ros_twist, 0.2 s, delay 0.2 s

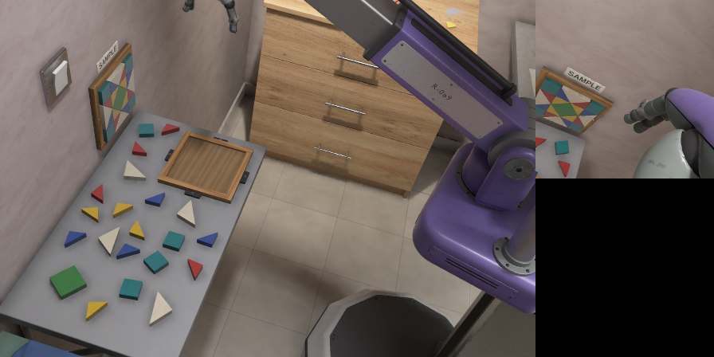R 708 150 424, 0 0 -100, 100 0 0, 93, tips 15 -10 122, 24 103 119, 6 105 123, -9 34 85, -19 34 77. Base. Camera 115 1016 1071, 29 -62 -73, -84 -53 12

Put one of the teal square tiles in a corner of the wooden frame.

twist: {linear: {x: -0.015, y: 0.055, z: -0.005}, angular: {x: -0.01, y: 0.01, z: 0.04}}
gripper: {position: 0.084}
thumb: {thumb_x: 0.000, thumb_y: 0.037, thumb_z: 0.000}
index: {index_x: 0.000, index_y: -0.036, index_z: 0.005}
middle: {middle_x: 0.000, middle_y: -0.036, middle_z: 0.000}
ring: {ring_x: 0.000, ring_y: 0.000, ring_z: 0.000}
little: {little_x: 0.000, little_y: 0.000, little_z: 0.000}
cmd_vel: {linear: {x: 0.000, y: 0.000}, angular: {z: 0.00}}
